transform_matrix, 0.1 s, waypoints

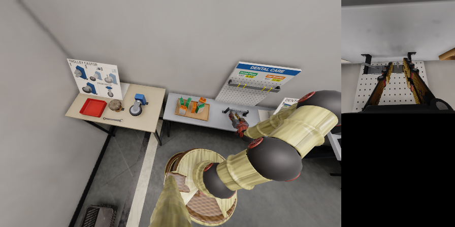R 546 -235 61, 82 2 -57, -2 100 0, 34. Base. Camera 37 200 940, 42 9 -90, 21 -98 0
matrix: -0.574 -0.023 0.818 0.546 -0.014 1.000 0.019 -0.235 -0.819 -0.001 -0.574 0.061; gripper: 0.034
base: 0.000 0.000 0.000

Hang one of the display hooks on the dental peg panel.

matrix: -0.575 -0.024 0.818 0.546 -0.007 1.000 0.024 -0.235 -0.818 0.008 -0.575 0.061; gripper: 0.000
base: 0.000 0.001 0.000
